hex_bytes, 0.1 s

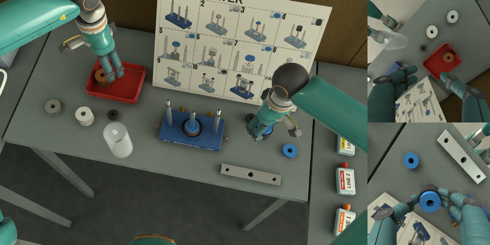R 214 836 359, 0 100 0, -84 0 -54, 36, tips 0 -27 145, 12 26 146, -12 26 147. L -182 706 467, 0 100 0, -54 0 84, 45, tips 0 32 146, 12 -30 146, -12 -31 147. Base. Camera 905, 0 91 41, 100 0 0

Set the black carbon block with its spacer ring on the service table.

80D7E782F800800800D5F800800800800800800800800800800800800800800800A38800800800800800800800800800800800800
